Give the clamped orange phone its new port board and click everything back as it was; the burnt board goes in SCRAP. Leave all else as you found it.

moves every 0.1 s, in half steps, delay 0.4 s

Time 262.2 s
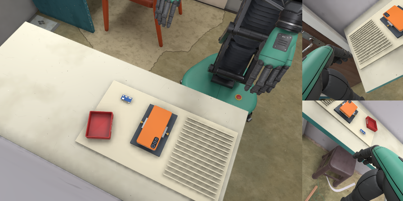C564 R524645410500600499461499408096t515488623i521606624m504606625r487607622l472604602e557630507 L577629335500600499540501592096t515512623i521394624m504394625r487393622l472396602e660623372

hold
B500498500
B501494502
B503487503
B504480505
B505473507
B507467509
B508461510
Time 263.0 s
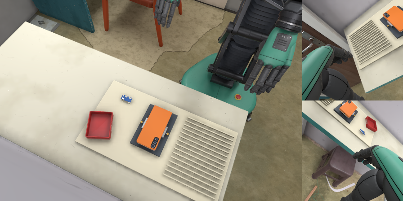C564 R522644410500600499461499408096t515488623i521606624m504606625r487607622l472604602e554630507 L576628335500600499539501592096t515512623i521394624m504394625r487393622l472396602e658623372

B509456511
B510452512
B511447513
L497500500 B512443514
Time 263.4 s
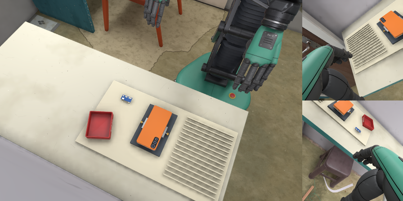C564 R510645411500600499463499407096t515488623i521606624m504606625r487607622l472604602e540630507 L565629337500600499537501593096t515512623i521394624m504394625r487393622l472396602e647623375

B512440515
B513438516
B513436517
B514435517
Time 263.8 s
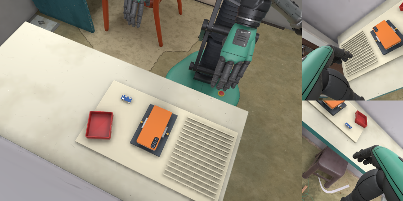C564 R490645410500600499467499406096t515488623i521606624m504606625r487607622l472604602e516630508 L548629338500600499533501594096t515512623i521394624m504394625r487393622l472396602e628623380

B514435516
B514436516
B513437516
B513438516
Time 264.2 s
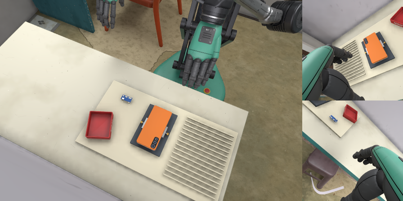C564 R465645409500600499471499404096t515488623i521606624m504606625r487607622l472604602e487630508 L526629340500600499529501596096t515512623i521394624m504394625r487393622l472396602e605623385

B512441515
B512444514
B511448513
B510453512
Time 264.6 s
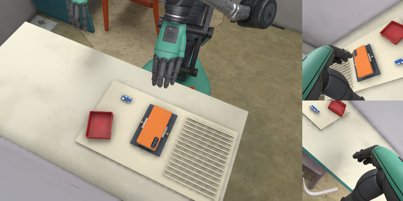C564 R440645406500600499476499403096t515488623i521606624m504606625r487607622l472604602e458630506 L505629340500600499525501597096t515512623i521394624m504394625r487393622l472396602e581623389

B508458511
B507463510
B506469508
B505476506
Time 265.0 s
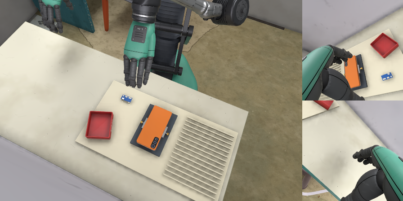C564 R418645402500600499480499402096t515488623i521606624m504606625r487607622l472604602e434630503 L485629339501600499520500598096t515512623i521394624m504394625r487393622l472396602e562623391

B504482504
B503488503
hold
hold
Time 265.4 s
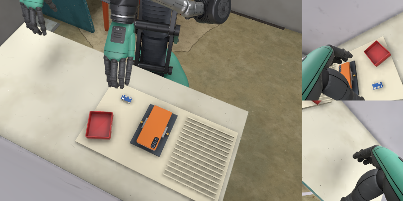C564 R407645400500600499482499402096t515488623i521606624m504606625r487607622l472604602e419630501 L475629338501600499518501598096t515512623i521394624m504394625r487393622l472396602e550623392

hold
hold
hold
hold
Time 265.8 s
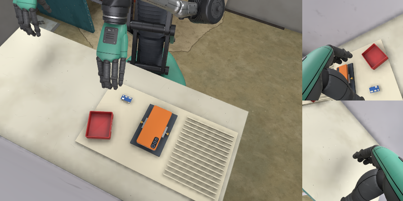C564 R405645399500600499483499402096t515488623i521606624m504606625r487607622l472604602e416630501 L474629338500600499518500598096t515512623i521394624m504394625r487393622l472396602e547623392

hold
hold
hold
hold
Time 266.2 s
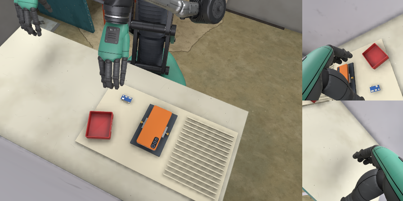C564 R405645400500600499482499402096t515488623i521606624m504606625r487607622l472604602e416630501 L474629338500600499518501598096t515512623i521394624m504394625r487393622l472396602e547623392

R501500499
R503502492500498497500
R507504482499494496500e497510483
R513506473497490491500e499514473
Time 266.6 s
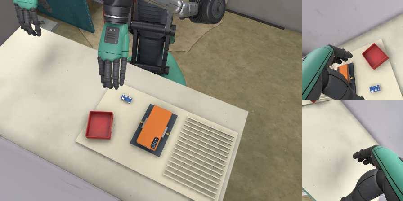C564 R406645400500600499482499402096t515488623i521606624m504606625r487607622l472604602e416630501 L474629338500600499518501598096t515512623i521394624m504394625r487393622l472396602e547623392

R519508465497488489500e499518465
R523508455496484487500e496520456
R530506445495480486500e495522446
R536504437493476484500e495522438
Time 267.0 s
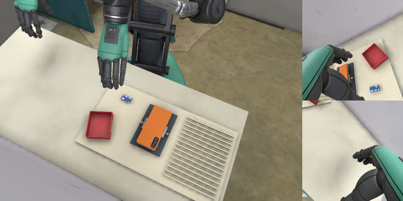C564 R407646396503600499486499401096t515488623i521606624m504606625r487607622l472604602e416632497 L474629338500600499518501598096t515512623i521394624m504394625r487393622l472396602e547623392

R543500430493474484500e494518428
R549496424493470484500e493516421
R555490419490466484500e491510414
R559482414489464486500e491506408
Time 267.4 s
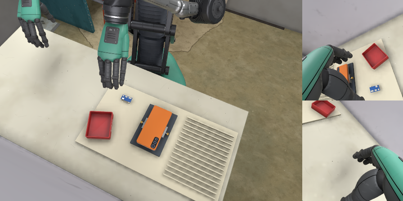C564 R414647385514599497500497400096t515488623i521606624m504606625r487607622l472604602e414636486 L474629338500600499518501598096t515512623i521394624m504394625r487393622l472396602e547623392

R563474413489462489500
R565468415487460490500
R566460416489460491500
R565454420489460494500e491470399
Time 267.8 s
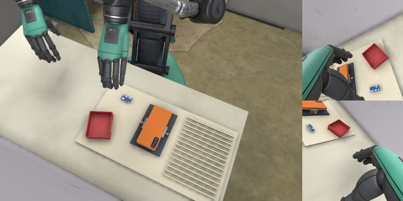C564 R425645369525597496523490403096t515488623i521606624m504606625r487607622l472604602e413638468 L474629338500600499518501598096t515512623i521394624m504394625r487393622l472396602e547623392

R562448426487460498500e487458404
R556446431486462500500e488450408
R550444437487464501500e493446412
R543442441489466503500e494440416
